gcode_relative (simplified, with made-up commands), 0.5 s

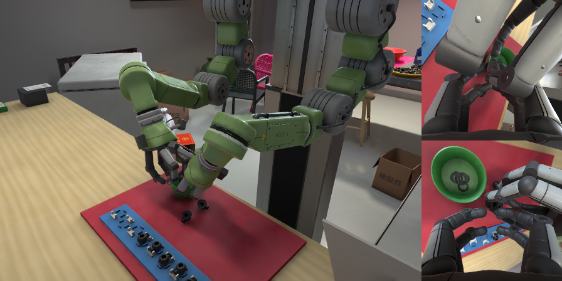R 455 -19 93, -2 43 -90, -2 90 43, 15, tips 18 -15 131, 18 16 131, -18 16 131, -18 -16 131. L 420 2 80, -13 -61 -78, -84 -35 41, 15, tips 18 15 147, 18 -16 147, -18 -5 143, -18 7 143. Base. Camera 808 474 508, -62 -64 -45, -72 70 0

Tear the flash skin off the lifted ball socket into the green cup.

T1 G91 G1 X-1.3 Y3.9 Z-2.4 A0.0 B0.0 C0.0 S0.0
T1 M100 (thumb) 0.0 2.6 0.0
T1 M100 (index) 0.0 -5.3 0.0
T1 M100 (middle) 0.0 -5.5 0.1
T1 M100 (ring) 0.0 5.5 0.1
T2 G91 G1 X0.0 Y0.0 Z0.0 A0.0 B0.0 C0.0 S0.2
